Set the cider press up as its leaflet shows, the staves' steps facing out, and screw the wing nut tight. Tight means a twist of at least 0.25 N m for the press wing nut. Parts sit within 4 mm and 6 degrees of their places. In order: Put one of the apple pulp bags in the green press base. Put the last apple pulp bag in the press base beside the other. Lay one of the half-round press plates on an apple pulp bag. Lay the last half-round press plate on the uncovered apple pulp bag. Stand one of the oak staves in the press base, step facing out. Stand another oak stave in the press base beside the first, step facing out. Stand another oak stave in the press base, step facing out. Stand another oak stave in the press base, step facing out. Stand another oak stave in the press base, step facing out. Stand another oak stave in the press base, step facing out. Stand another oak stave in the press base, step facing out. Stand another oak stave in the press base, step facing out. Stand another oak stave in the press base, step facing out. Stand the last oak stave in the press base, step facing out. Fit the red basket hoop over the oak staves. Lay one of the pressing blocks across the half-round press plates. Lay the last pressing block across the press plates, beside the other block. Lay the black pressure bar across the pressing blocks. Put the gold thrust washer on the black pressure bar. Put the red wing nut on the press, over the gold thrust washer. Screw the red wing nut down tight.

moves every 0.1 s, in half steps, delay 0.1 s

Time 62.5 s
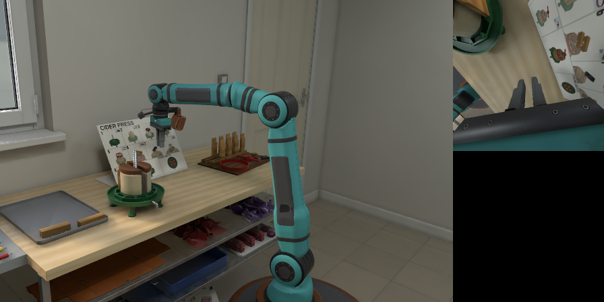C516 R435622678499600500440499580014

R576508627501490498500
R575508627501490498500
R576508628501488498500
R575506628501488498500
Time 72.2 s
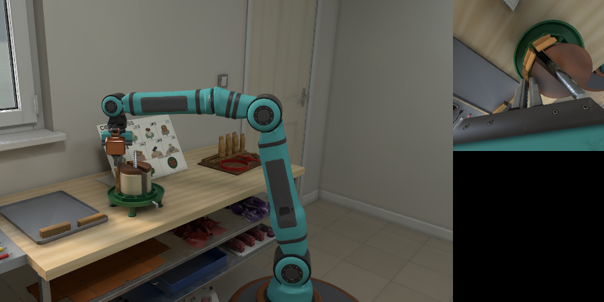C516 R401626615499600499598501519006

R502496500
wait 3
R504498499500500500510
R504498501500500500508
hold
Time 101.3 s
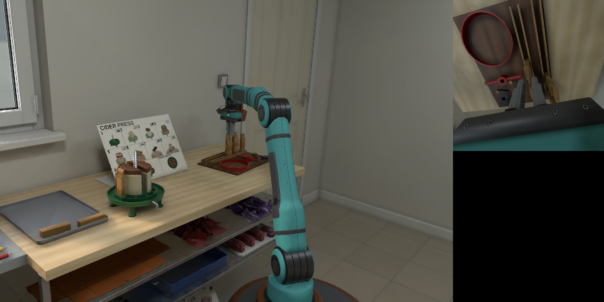C516 R513633780500600500420500560014

R500498497
hold
R499498496
R496498495
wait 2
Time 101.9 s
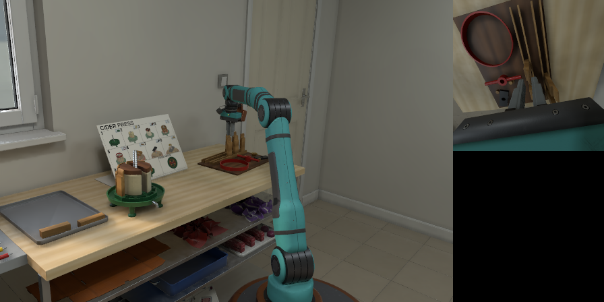C516 R512633779500600500420500560014

hold
R499506496
R498516497
R498524497
R498524497500500500497
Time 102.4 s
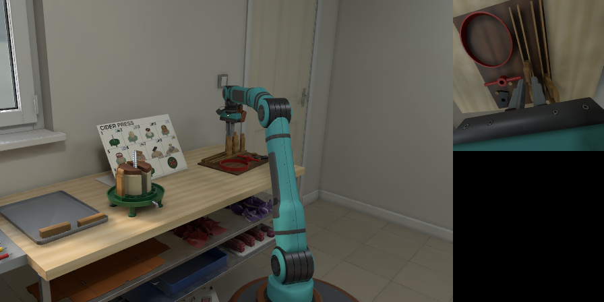C516 R512634779500600500420500560014

R498516497
R499506498500500500497
R500498497
R500496497500500500497
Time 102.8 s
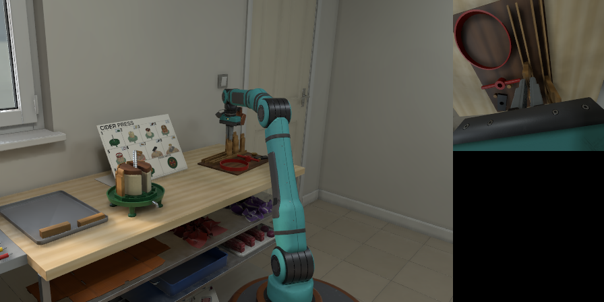C516 R512638779500600500420500560008

hold
R500494497
R500482497
R500466497
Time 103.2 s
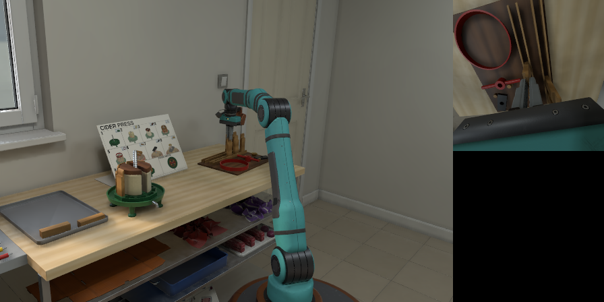C516 R512638779500600500420500559006

R498456494
R495454486500498500500
R482460466500490500500
R471466440500482500500
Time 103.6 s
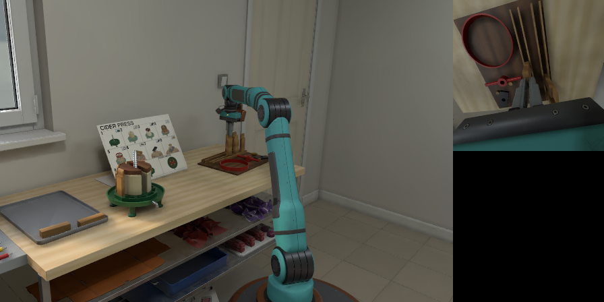C516 R511632779500600500419500559006

R454472408500474500500
R442474387500466500500
R435476373500462500500
R433478368500460500500
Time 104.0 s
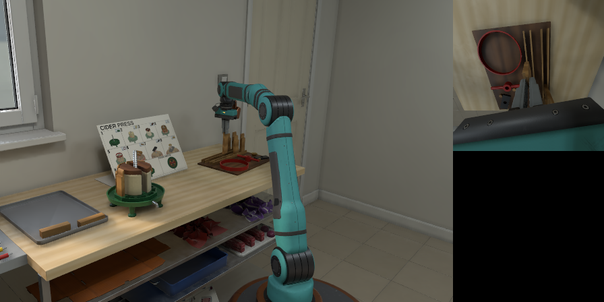C516 R504627765500600500412500547006

R431480366500460500500
R433482367500460500500
R433484368500460500500
R432484366498460500500
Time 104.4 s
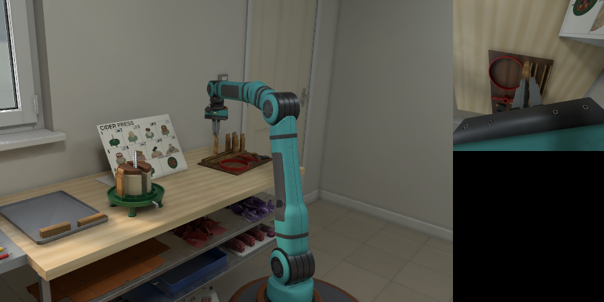C516 R492624741501600501403501523006

R431484366498460500500
R432484366498460500500
R431484366500460500500
R432484366500460502500
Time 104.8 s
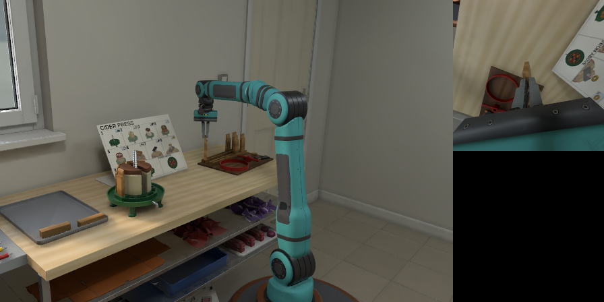C516 R479621717501600500400501497006

R432482367500460502500
R434484368498460502500
R433484368498460500500
R432486368498460499500
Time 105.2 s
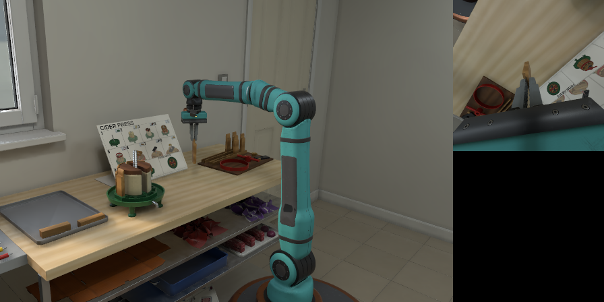C516 R467619692501600501404501472006

R431484368500460500500
R429488368499462502500
R428492368499464502500
R426498370497466501500
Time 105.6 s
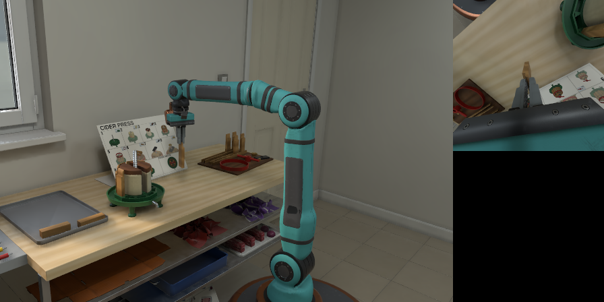C516 R454617669501600502414502449006

R425504372497468501500
R423512376499472502500
R425518387499480502500
R433524405499486501500
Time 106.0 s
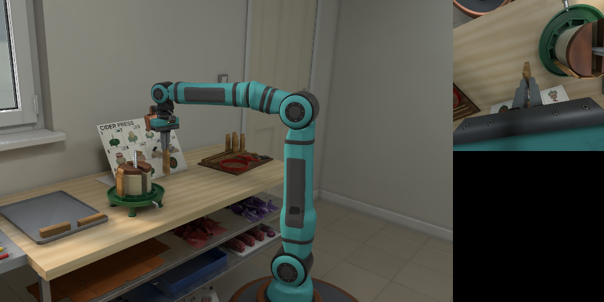C516 R440617645501600501427502432006

R447522431499492501500
R464518457
R482508478
hold
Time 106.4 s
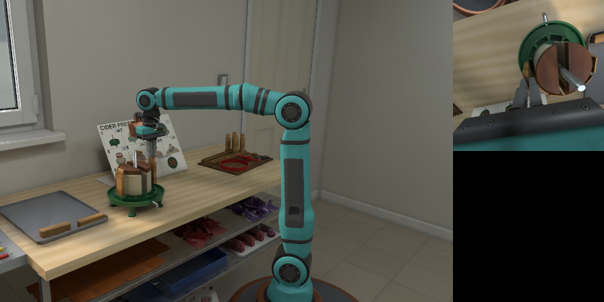C516 R430622631501600502431502427006

R500498497
hold
hold
hold
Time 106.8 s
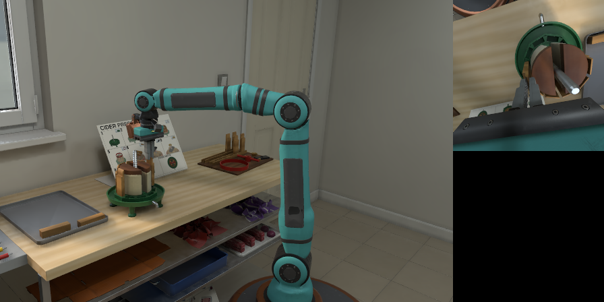C516 R429622630500600501431501427006

hold
R504498504
hold
R506496503
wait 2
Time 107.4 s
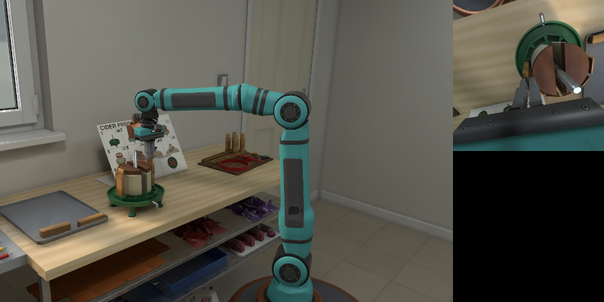C516 R429622631500600501431501427006

hold
R499502499
R497506497
R497510497
R500510497
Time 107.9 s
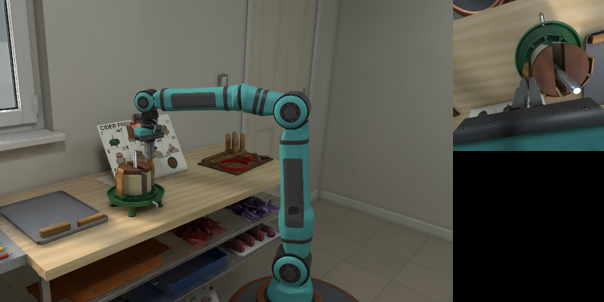C516 R429623630500600501431501427006

R501510499
R503508500
hold
hold
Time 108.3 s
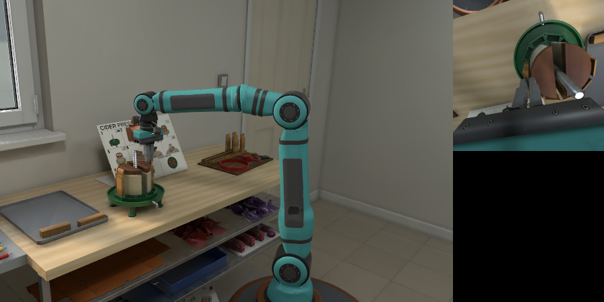C516 R428625630500600501431501427006

hold
R503498500500500500508
hold
hold
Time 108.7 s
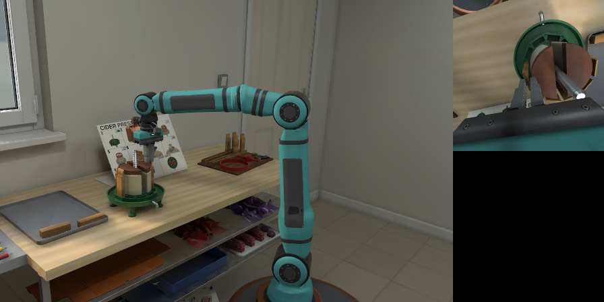C516 R428626630500600501431501427014

hold
R503496500
R503484500
R504474502500498500500
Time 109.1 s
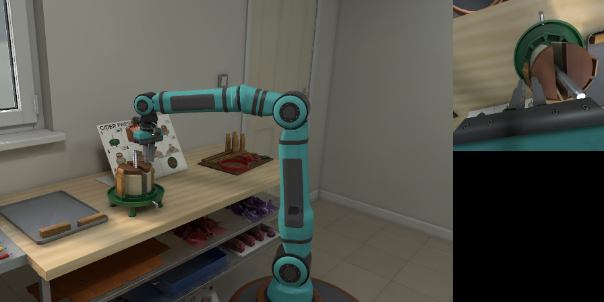C516 R428626630500600501431501427014

R512470516500494500503
R520474536500490500500
R535482568500482500500
R548488593500474500500
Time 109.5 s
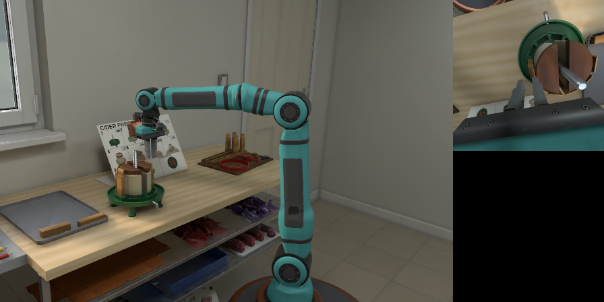C516 R430621634501600501434501424017

R560494615500466500500
R563498625500464500500
R564502630500462500500
R567504632500462500500
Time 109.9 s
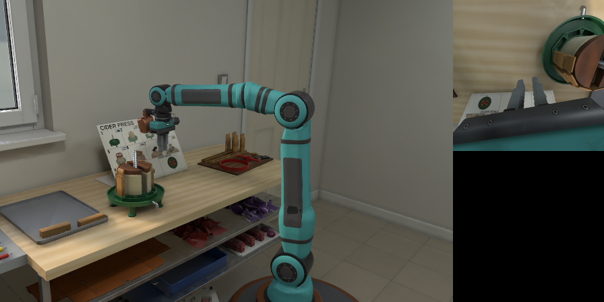C516 R440620655500600500451500413017

R566506632502462499500
R566506630502464499500
R566506631502464499500
R565506631502462499500
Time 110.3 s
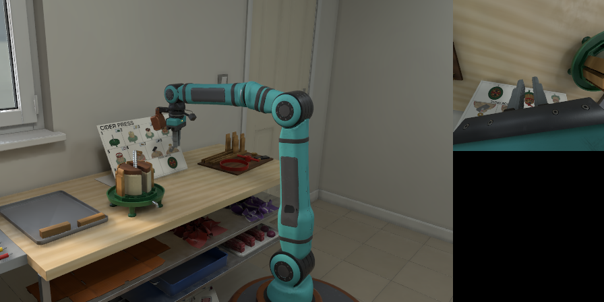C516 R453622682500600500476500403017

R566506632502462500500
R564506631502462500500
R566506631500464500500
R566506632500462500500
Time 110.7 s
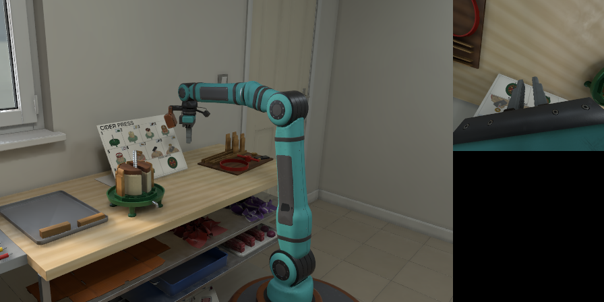C516 R464623703500600500497500400017

R566506632502462500500
R564506632502462500500
R565506631502464500500
R563506632500464498500
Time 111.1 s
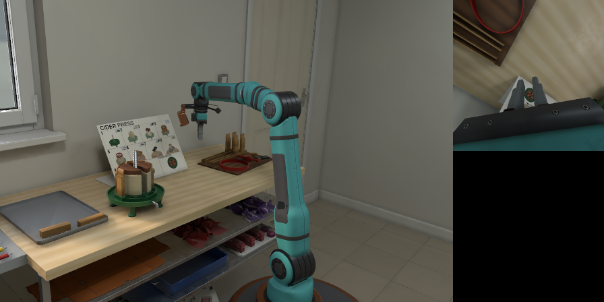C516 R476624727499600500521500402017

R565506631500462498500
R563508630501462498500
R564508631503462499500
R564506631503464499500
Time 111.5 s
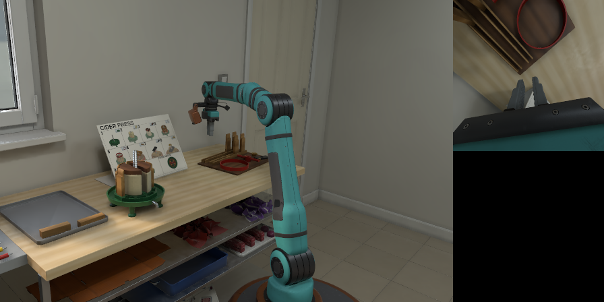C516 R487626752499600499543500410017

R565506631503464499500
R563508628500464500500
R562510629500462500500
R561510627501462498500
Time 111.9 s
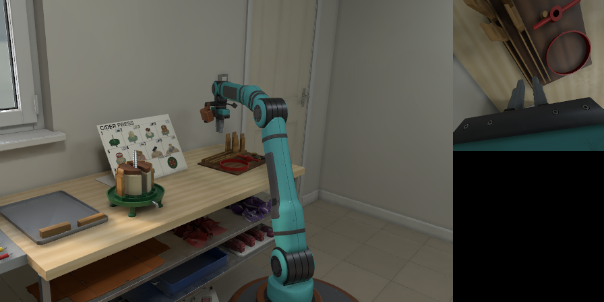C516 R499628776499600499563500423017

R556514615501466498500
R549516599501472499500
R535518568501480499500
R523516543502488499500
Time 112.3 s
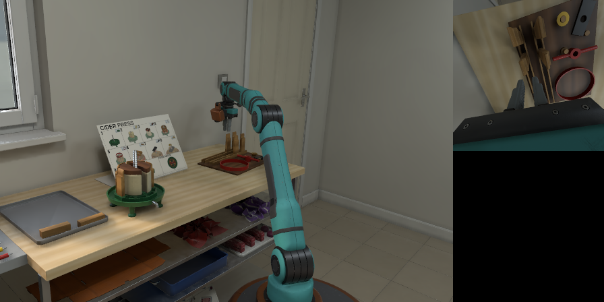C516 R509631797499600499578500437017

R509508518502494499500
hold
hold
hold
hold
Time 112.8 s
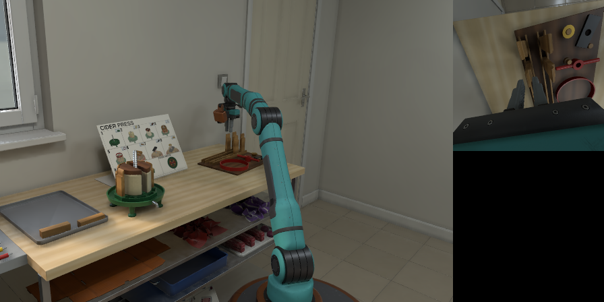C516 R511633801500600500580500440017

hold
R498498494
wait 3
R498506497
R495516496
